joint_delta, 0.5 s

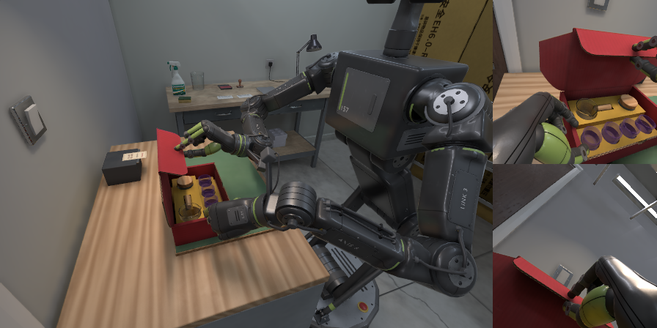R joints 59 19 -83 97 -49 -77 95, 609 -8 210, 95 0 -30, 30 -1 95, 0, tips 17 35 124, 17 54 126, 7 45 63, -10 43 56, -22 41 51. L joints 31 34 -25 102 58 -60 45, 542 118 92, 0 -71 -70, -100 0 0, 17, tips 17 -24 124, 16 -68 125, 7 -44 73, -10 -41 64, -21 -40 58. Torso joints 451. Base. Camera 622 529 502, -27 -79 -54, -95 32 2

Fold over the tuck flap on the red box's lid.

R562507578595761462337500t502516495i503479492m500500500r500499500l500500500 L499501501501498499501501t498501500i499498500m500500500r500500499l500500499 B500500500
